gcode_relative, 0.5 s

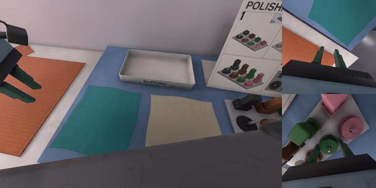R 215 -540 28, 0 0 -100, -73 -68 -1, 62. L 402 266 139, 0 0 -100, -100 -5 0, 34. Base. Camera 209 -10 365, 54 -7 -84, -14 -99 0

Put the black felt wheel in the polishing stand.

T1 G91 G1 X6.9 Y-35.9 Z63.5 A-1.7 B-1.4 C3.4 S68.1
